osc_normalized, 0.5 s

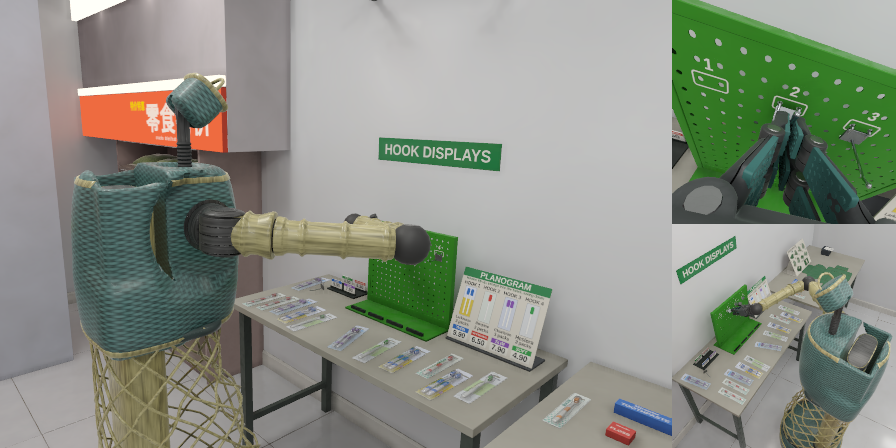R 852 -75 304, 88 9 -47, 11 -99 1, 2. Base. Camera -499 -1481 798, 59 78 -21, 80 -60 2

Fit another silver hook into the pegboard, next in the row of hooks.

[0.032, -0.002, -0.146, 0.068, -0.654, 0.011, 1.00, 0.000, 0.000, 0.000]
